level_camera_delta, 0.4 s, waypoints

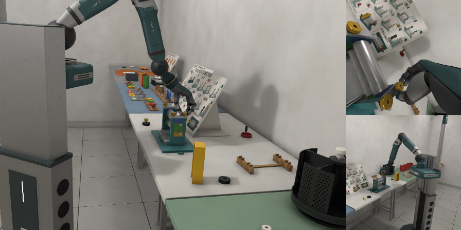R 76 369 1412, 16 97 -18, 85 -4 53, 19, tips 15 29 122, 21 62 123, 4 64 123. Base. Camera 1389, 2 26 96, 100 -6 0

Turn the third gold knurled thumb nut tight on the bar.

R497500502492489499482t503525493i499485496m500491499 B500500500
